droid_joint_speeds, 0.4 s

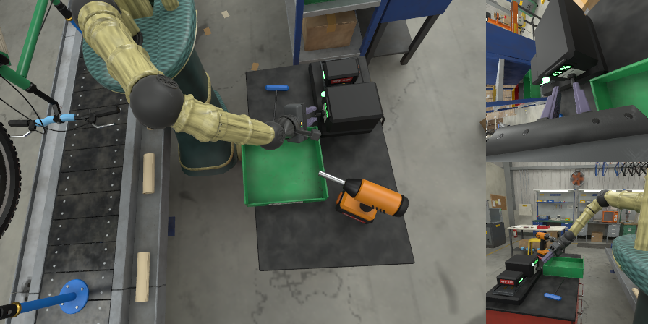R joints -30 76 36 91 50 25 96, 259 551 76, -52 62 -59, 76 2 -65, 24. Torso joints 890. Camera 661 419 870, -31 -12 -94, 5 99 -14

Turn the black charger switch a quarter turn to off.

[-0.09, 0.24, 0.01, -0.19, 0.01, -0.01, -0.05, 0.78, 0.000]
